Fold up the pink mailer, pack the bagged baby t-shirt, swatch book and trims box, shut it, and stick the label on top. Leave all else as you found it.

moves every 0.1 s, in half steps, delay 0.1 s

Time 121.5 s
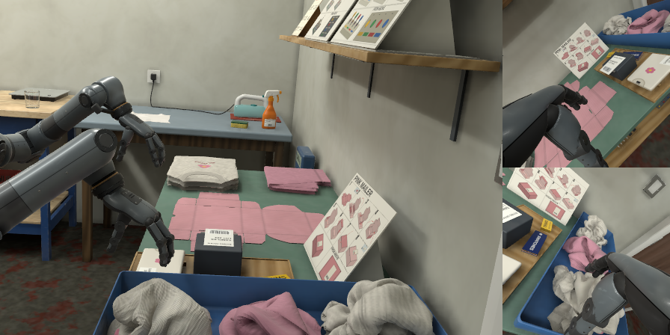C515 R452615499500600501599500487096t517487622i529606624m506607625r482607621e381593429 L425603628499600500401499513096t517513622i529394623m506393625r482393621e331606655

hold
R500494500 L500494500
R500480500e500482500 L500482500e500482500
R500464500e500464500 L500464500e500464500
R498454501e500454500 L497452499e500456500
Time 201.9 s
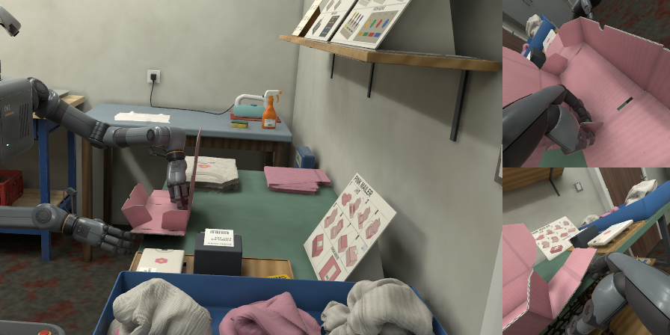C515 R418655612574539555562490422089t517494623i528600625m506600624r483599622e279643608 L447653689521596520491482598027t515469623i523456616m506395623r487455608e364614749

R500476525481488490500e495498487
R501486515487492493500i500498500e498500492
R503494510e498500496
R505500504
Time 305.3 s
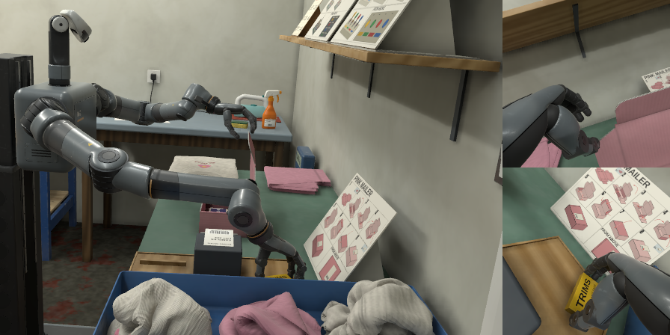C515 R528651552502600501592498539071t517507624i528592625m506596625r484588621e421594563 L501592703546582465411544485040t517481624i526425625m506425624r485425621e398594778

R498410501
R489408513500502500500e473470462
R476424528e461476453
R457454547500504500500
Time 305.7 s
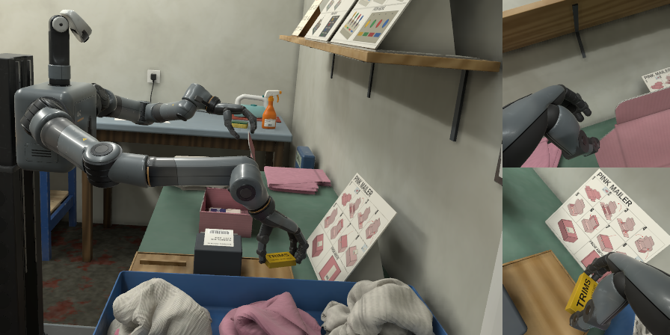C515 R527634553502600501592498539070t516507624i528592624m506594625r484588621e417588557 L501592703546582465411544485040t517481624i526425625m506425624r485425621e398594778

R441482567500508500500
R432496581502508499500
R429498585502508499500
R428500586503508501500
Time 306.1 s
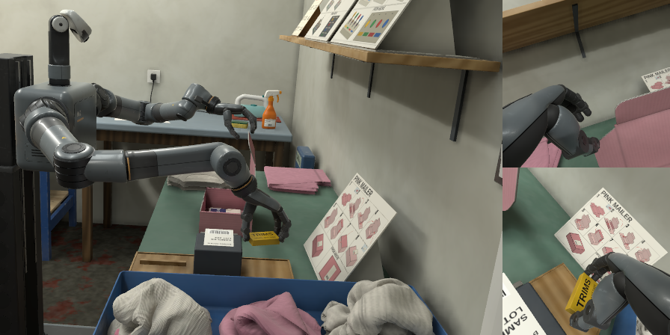C515 R515627566503600500594497534070t516507624i528592624m506594625r484588621e403587545 L501592702546582465411544485040t517481624i526425625m506425624r485425621e398594778

R428500586503508501500t502513500
R429500587501508502500
R430500587500508500500
R438500589500508500500
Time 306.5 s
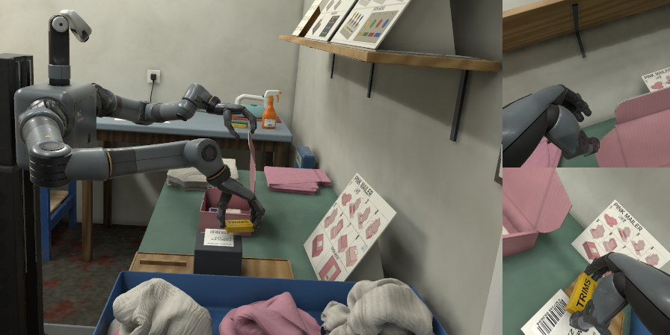C515 R499627585502600500596498528070t517507624i528592624m506594625r484588621e393586540 L501592703546582465411544485040t517481624i526425625m506425624r485425621e398594778

R452500593503508501500
R470502602503508501500
R488502606500508500500e554536535
R497502610500508500500e568536548
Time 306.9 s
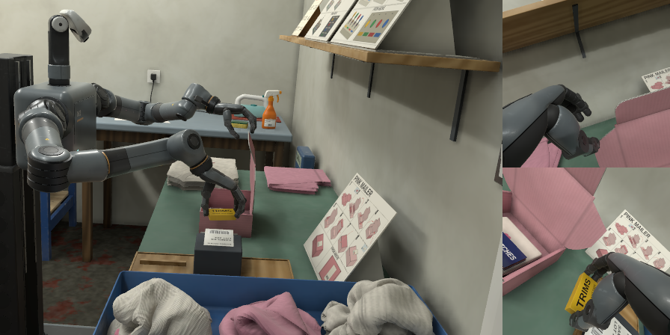C515 R488628605503600501598497521070t517507624i528592624m506594625r484588621e394590541 L501591702546582465411544485040t517481624i526425625m506425624r485425621e398594778

R501502613501508502500e573536557
R501504613500508500500e573532566
R500504611500508500500
R499502609500508500500
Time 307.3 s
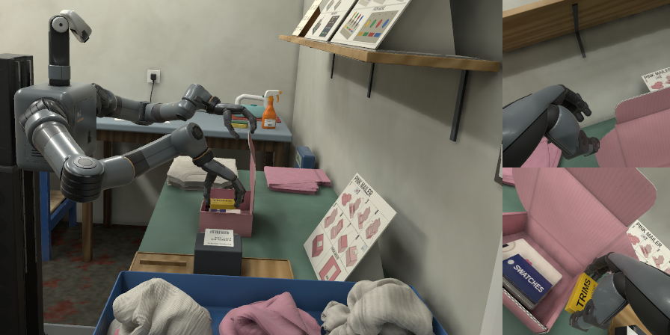C515 R488628630502600500599498515070t517507624i528592624m506594625r484588621e409597553 L501592703546582465411544485040t517481624i526425625m506425624r485425621e398594778

R500502611502508499500
R500502611501508497500
R500504611499508498500
R501504608500508500500e545498594
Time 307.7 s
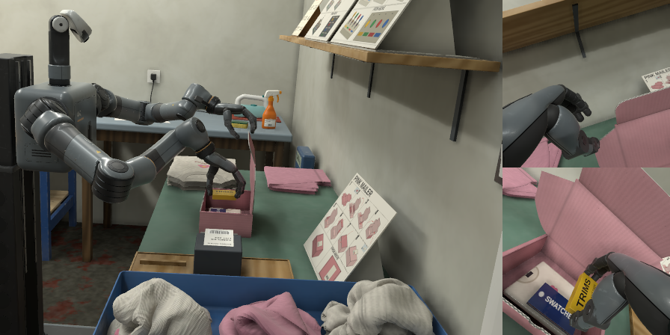C515 R488629651502600501600498509070t517507624i528592624m506594625r484588621e423602571 L501592703546582465411544485040t517481624i526425625m506425624r485425621e398594778

R500502599502508499500e535496588
R499500571502506499500e523496565
R498502544
R500500521
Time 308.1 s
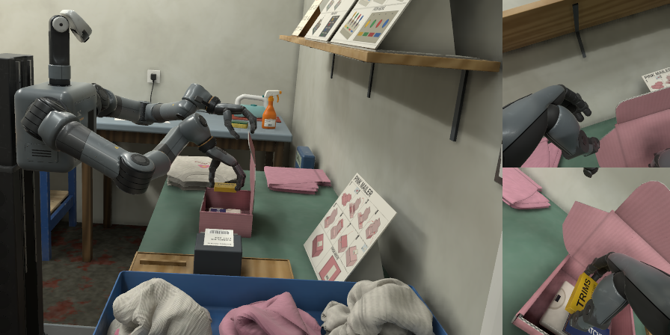C515 R488630675502600500600498502070t517507624i528592624m506594625r484588621e430602590 L501592703546582465411544485040t517481624i526425625m506425624r485425621e398594778

hold
hold
hold
R504516498
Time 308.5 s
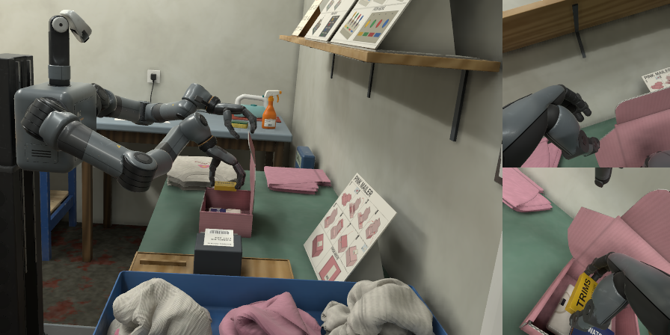C515 R488630678502600500600498502070t517507624i528592624m506594625r484588621e431602592 L501592703546582465411544485040t517481624i526425625m506425624r485425621e398594778

R508534498
R511552499
R512564501
R508564503499500498500
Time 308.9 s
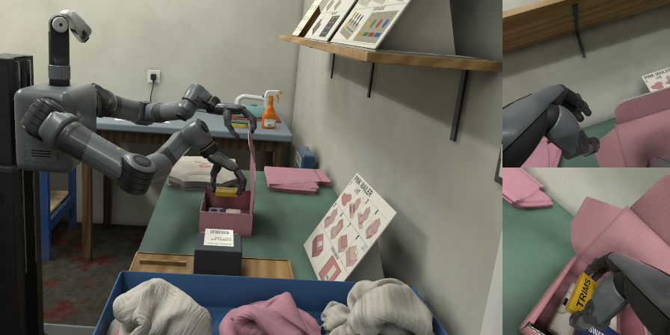C515 R489637677502600500600498502070t517507624i528592624m506594625r484588621e430604592 L501592703546582465411544485040t517481624i526425625m506425624r485425621e398594778

R504552500
R502534499
R500520500e497502499
R500510500e502496499
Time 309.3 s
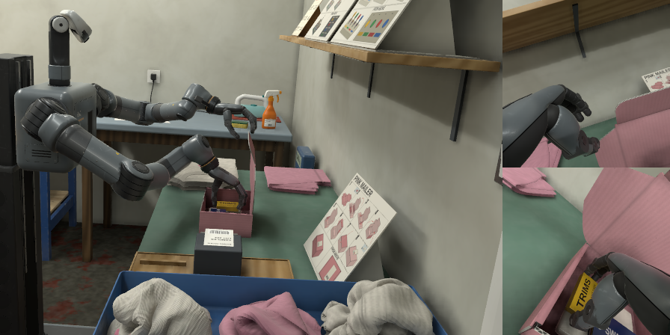C515 R491648678503600500600497502070t517507624i528592624m506594625r484588621e428609593 L501592703546582465411544485040t517481624i526425625m506425624r485425621e398594778

hold
R499502498
hold
Rt501509500i499492501
Rt500503500i500497500m500499500
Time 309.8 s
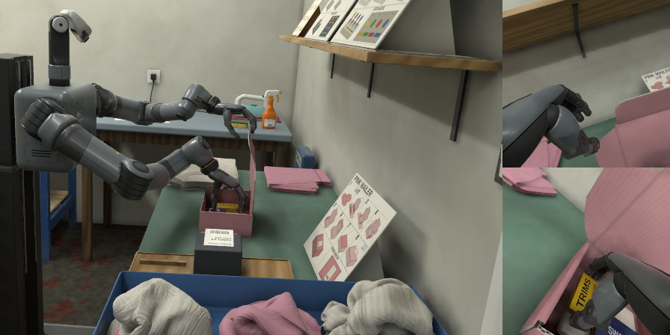C515 R490649678502600500600498502071t517506624i528593624m506594625r484588621e428608593 L501592703546582465411544485040t517481624i526425625m506425624r485425621e398594778

Rt500499500i500501500m500501500r500501500
Rt500499500i500501500m500502500r500502500
Rt500498500i500502500m500502500r500503500
Rt500498500i500502500m500503500r500503500
Rt500492500i500505500m500505500r499507500
Rt500490500i500503500m500503500r499507500
Rt500491499i500501500m500499500
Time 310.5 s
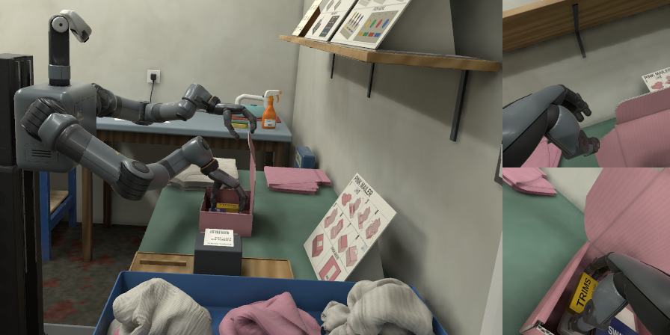C515 R491649678502600500600498502083t516500624i528598624m506599625r483594621e428608593 L501592703546582465411544485040t517481624i526425625m506425624r485425621e398594778

Ri500499500m500498500
hold
Rt501501500
R500496500
R498482501t500502500
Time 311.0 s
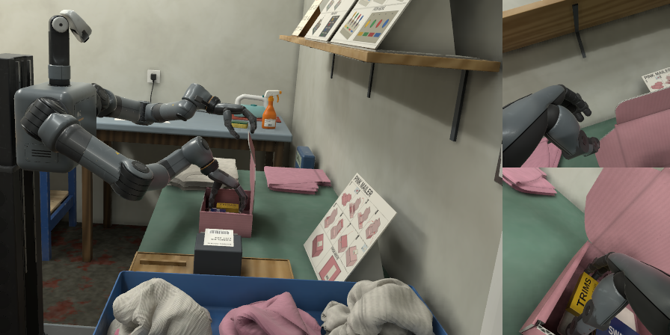C515 R491650678503600500600497502088t517494623i528598624m506598625r483597621e428608593 L501592703546582465411544485040t517481624i526425625m506425624r485425621e398594778

R497464499
R493444499t500501500
R489430501
R491438500
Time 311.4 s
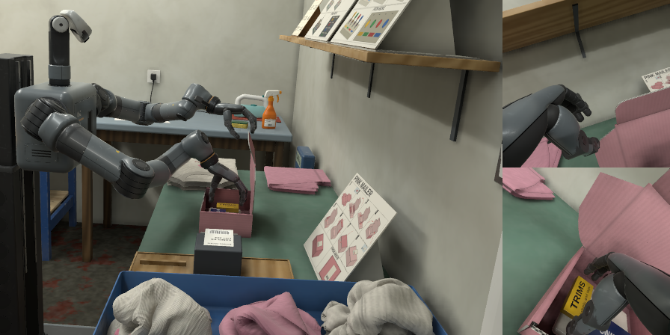C515 R490642678503600500600497502085t517496623i528598624m506598625r483597621e429606592 L501592703546582465411544485040t517481624i526425625m506425624r485425621e398594778

R493458499
R496480500
hold
hold
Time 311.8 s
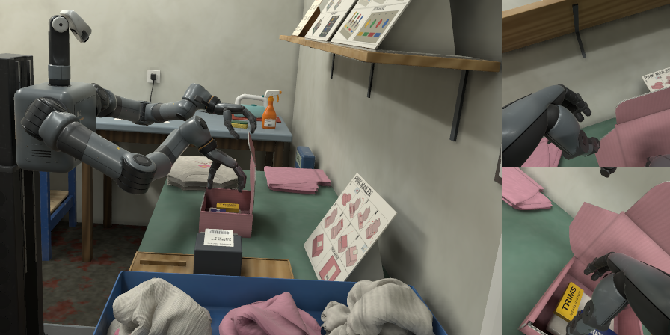C515 R488632678503600500600497502085t517496623i528598624m506598625r483597621e430603592 L501592703546582465411544485040t517481624i526425625m506425624r485425621e398594778

hold
hold
R499490494t500507500i499493500m500494500r501494500 L500504500
R498478483502502499500t500513500i499487500m500489500r501488500 L497508499
R497474456504502495500t500513500i499487500m500488500r501488500e491492453 L496516500500498500500
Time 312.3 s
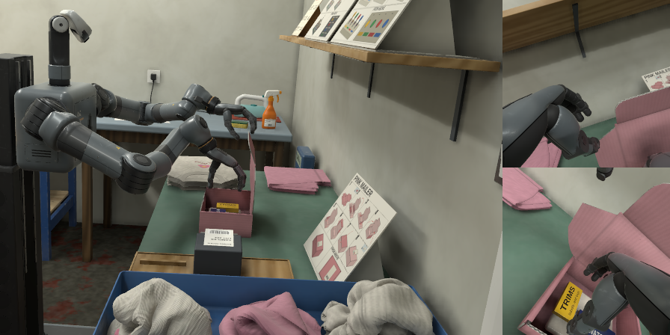C515 R488631677503600500600497502077t517500623i528593624m506594625r483593621e430603592 L501592703546582465411544485040t517481624i526425625m506425624r485425621e398594778

R498478428507502492500t500513500i499487500m500488500r501488500 L495520498
R498484406511502490500t500510500i499494500m500488500r501490500 L495524498
R498494393511500490500t500504500i500495500m500495500r500495500 L495526498
R497496386510502488500t500503500i500496500m500496500r500496500 L496528500500498500500
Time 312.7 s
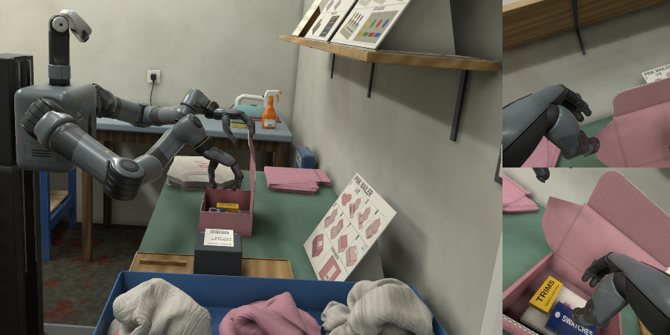C515 R488627660510599507600490500047t517515623i527579624m506578625r485578621e425603578 L500597703547582466412544484040t517481624i526425625m506425624r485425621e396596778

R496496389511502487500t500499500i500499500m500499500r500498500e424496400 L496526500
R498496388511502487500t500505500i500497500m500497500e417486403 L494526501501498502500
R498496388510502488500t499500500i500500501m500499500e410480412 L494524501
R498498388510502488500t500505500i500497500m500498500e404474422 L496520500500498500500
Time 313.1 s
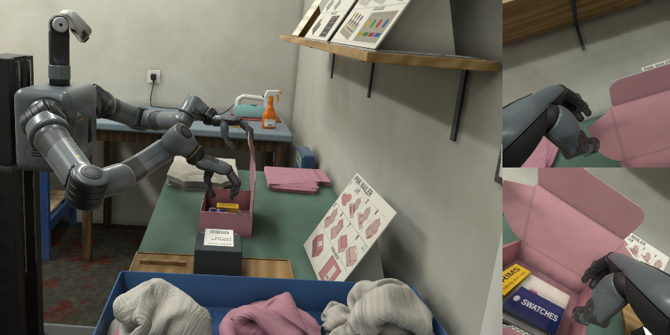C515 R488626635520597514598481498042t517517623i526576625m506576625r485576621e409603555 L499603703547582467412543483040t517481624i526425625m506425624r485425621e394600778

R498498388511502487500t500500501i500499500m500501500e400466431 L498514501
R498498388511502487500t500499500m500501500e401458441 L498508501
R499494394511502487500t500499500i500501500m500501500e410452455
R505484420511502487500
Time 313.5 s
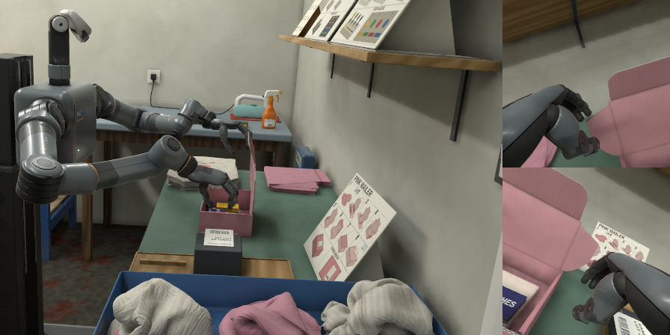C515 R488625611529593522596471494041t517518624i526575625m506576625r485576621e387595539 L498605703547582467412544483040t517481624i526425625m506425624r485425621e393601778

R513472457510502488500 L500500500
R527456504510504488500
R537442544511504487500
R542436562511502487500
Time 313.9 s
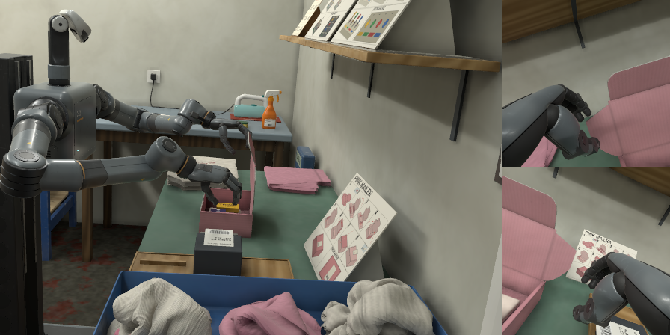C515 R492617605538588529592463490042t517518624i526576625m506576625r485576621e379591536 L498605703547582467412544483040t517481624i526425625m506425624r485425621e393601778

R538438564510502488500
R527454547507502492500e549516524
R516470530503500494500
R507486514503500496500
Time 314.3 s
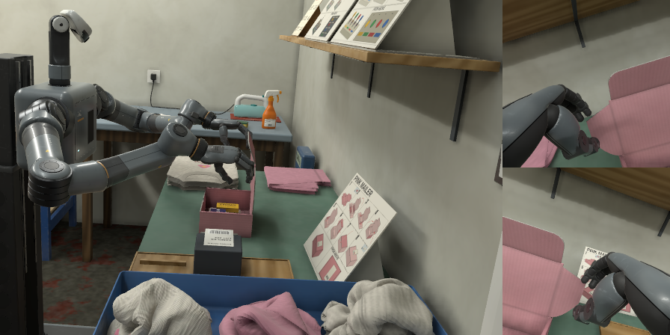C515 R500605617545583534589457486042t517518624i526576625m506576625r485576621e391598542 L498606703547582467412544482040t517481624i526425625m506425624r485425621e393601778

R502496504
hold
hold
R500494500 L500496500
R500480500e500480500 L500482500e501480502
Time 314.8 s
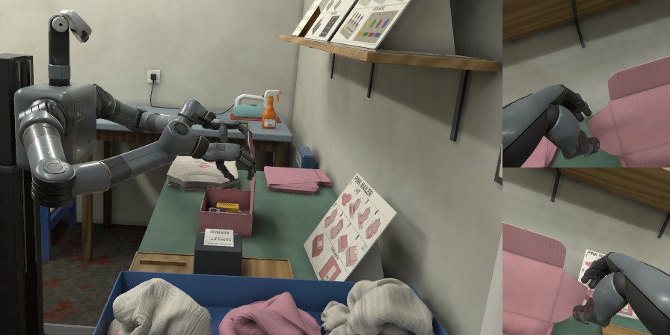C515 R500604618546582535589456486042t517518624i526576625m506576625r485576621e393598543 L498605703547582467412544482040t517481624i526425625m506425624r485425621e393601778

R500464500e499464498 L500464500e501462502
R497454499e500458500 L498454501e501456502
R497454499e500458500 L498454501e502458499
R500458500e500458500 L500456500e500458500
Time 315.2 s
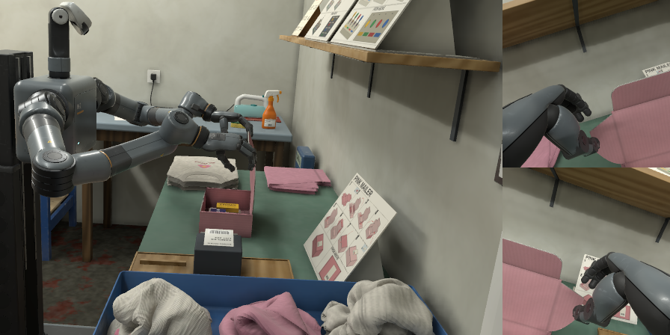C515 R500595618546582535589456486042t517518624i526576625m506576625r485576621e393592543 L498597703547582467412544482040t517481624i526425625m506425624r485425621e393595778

R500468500e498462501 L500468500e497462499
R500484500e498478501 L500484500e497478499
hold
hold
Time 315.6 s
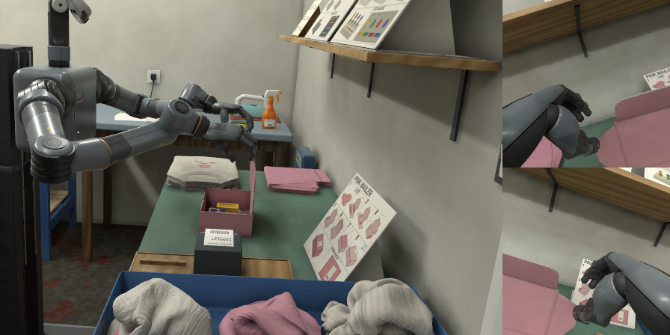C515 R500590618546582535589456486042t517518624i526576625m506576625r485576621e393584543 L498592703547582467412544483040t517481624i526425625m506425624r485425621e393587778

hold
hold
R507512505499500503500t500502500i500498500m500498500r500498500 L506512494500498504500t500499500i500501500m500501500r500502500
R515528512499500507500t500505500i500495500m500495500r500495500 L516526487498494510500t500495500i500505500m500504500r500505500
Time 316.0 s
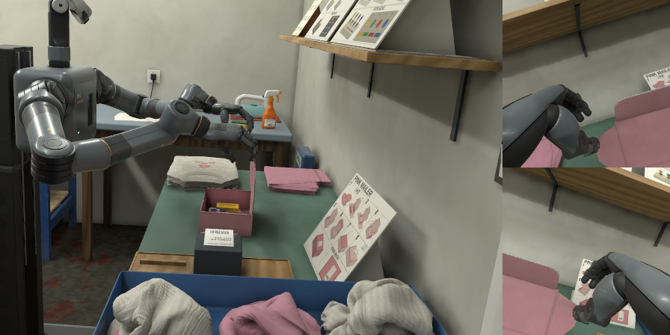C515 R500590618545582535589457486042t517518624i526576625m506576625r485576621e393584543 L498592703547582467412543482040t517481624i526425625m506425624r485425621e393587778

R528544519502502512500t500505500m500495500 L528542481498492517500r500505500
R535554524501502515500t500505500i500495500m500495500r500495500 L536556474498490522500t500496500i500505500m500504500r500506500
R535558524499500516500t500504500i500495500m500495500r500495500 L536558474498490522500t500496500i500505500m500504500r500506500
R530552523500500513500t500504500i500495500m500495500r500495500 L529548478498492517500t500496500i500505500m500504500r501506500
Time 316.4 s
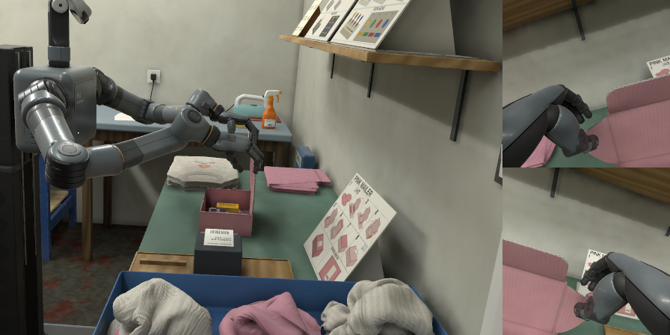C515 R506601623537586535593466485030t517523624i526570625m506570625r485570621e400588548 L504603698537587468408531476030t517477624i526431625m506430624r485431621e401591772

R517534516500502509500t500505500i500495500m500495500r500495500 L518532486499494512500t500496500i500505500m500504500r501506500
R508514507t500505500i500495500m500495500r500495500 L508514494t500496500i500505500m500504500r500501500
R503502501500500500500t500505500i500495500m500495500r500495500 Lt500496500i500505500m500504500
Rt500505500i499495500m500495500r500495500 L500498500500500500500t500496500i500505500m500504500
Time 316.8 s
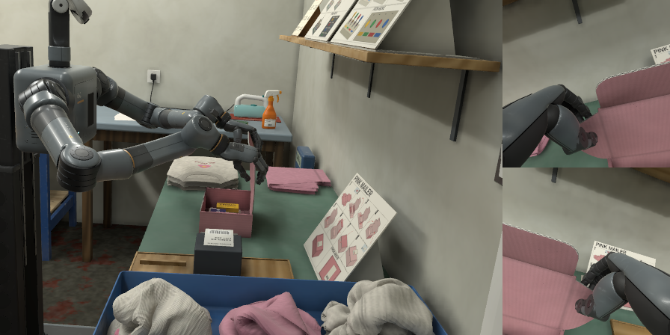C515 R510607626533588534594471485018t517529624i525563625m506564625r486564621e405591553 L508609695532590469407524472019t517472624i525437625m506435624r486436621e406594766

Rt500505500i499495500m500495500r500495500 L500498500t500495500i500505500m500504500
Rt500505500i499494500m500495500r500495500 Lt500495500i500505500m500504500
Rt500505500i499494500m500495500r500495500 Lt500495500i499505500m500504500
Rt500505500i499494500m500494500r500495500 Lt500495500i499506500m500504500
